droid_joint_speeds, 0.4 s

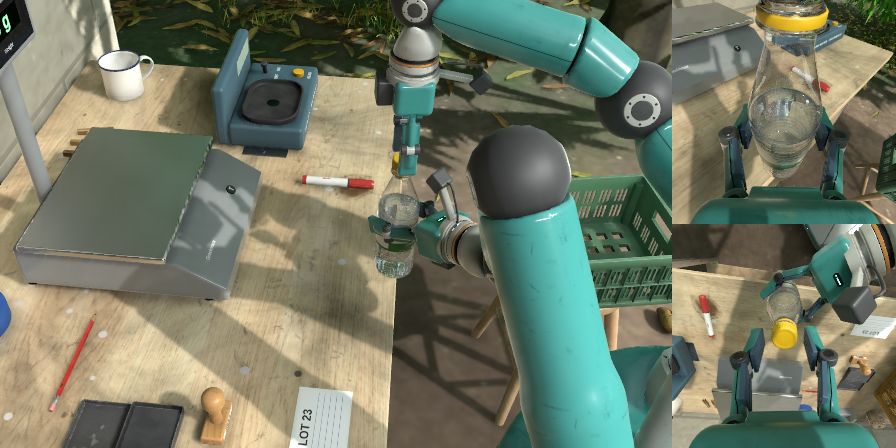R joints -37 50 41 -16 101 -19, 516 45 246, 0 0 -100, -81 58 0, 46. L joints -32 33 139 -140 66 153, 526 46 124, 95 0 -32, 0 -100 0, 61. Torso joints 522. Camera -55 647 856, 57 -47 -67, -63 -78 2

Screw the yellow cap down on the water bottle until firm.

[0.00, 0.01, -0.02, 0.00, 0.01, -1.89, 0.52, 0.00, 0.00, 0.00, 0.00, 0.00, 0.00, 0.45, 0.000]
